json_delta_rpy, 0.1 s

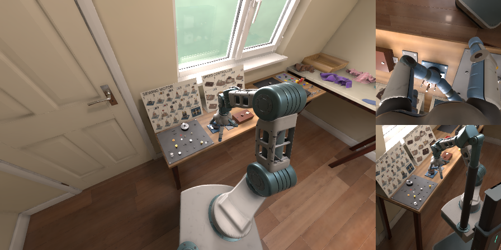R 549 -64 837, 12 -10 -99, 18 98 -8, 0, tips 0 -8 127, 98 0 156, 0 9 127, -97 0 156. Base. Head -1 50. Camera 17 162 1495, 64 -1 -77, -1 -100 0

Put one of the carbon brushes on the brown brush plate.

{"arm": {"position": {"x": 12.0, "y": -0.4, "z": 1.3}, "rotation": {"roll": -1.1, "pitch": 0.1, "yaw": 7.6}}}
